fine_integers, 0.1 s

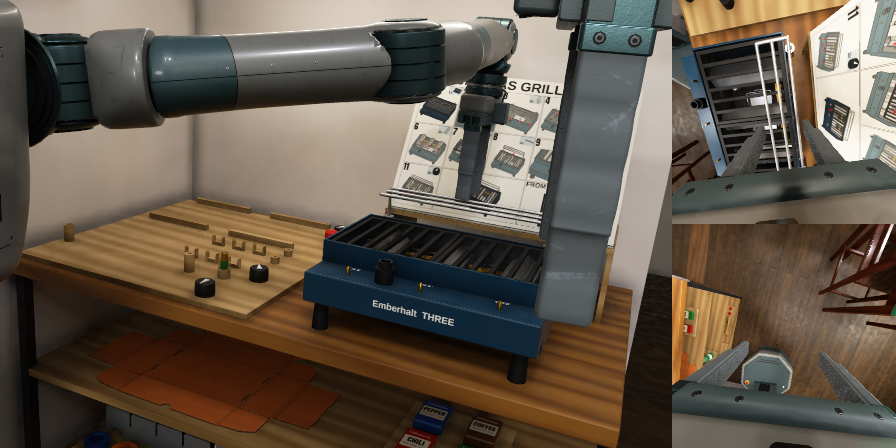R 668 -94 361, 0 0 -100, 0 -100 0, 128. L 545 714 217, -2 -6 -100, 12 99 -6, 68. Base. Camera 644 -469 468, -26 92 -27, 95 29 8
66818,-9431,36085,31398,-7,-41,12800,54467,71351,21661,-1963,-31207,984,6807,0,0,0

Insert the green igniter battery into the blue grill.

66795,-9488,36096,31413,-7,-20,12800,49864,70058,23103,-1200,-31290,888,6807,1,-3,-1
